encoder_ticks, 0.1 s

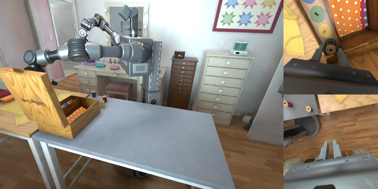R joints 137 42 -122 124 -73 29 107, 430 -300 332, 0 1 -100, 87 -50 -1, 15. L joints 98 16 -123 47 -72 26 143, 676 300 149, 0 0 -100, -35 94 0, 47. Torso joints 778. Base. Camera 375 1159 590, -30 -85 -42, -95 32 3
3612,2529,662,3462,1220,2382,3264,15,3161,2231,653,2579,1225,2344,3674,47,778,0,0,2048

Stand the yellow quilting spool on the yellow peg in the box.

3612,2529,662,3462,1220,2382,3264,15,3203,2292,715,2757,1199,2276,3708,47,778,0,0,2048
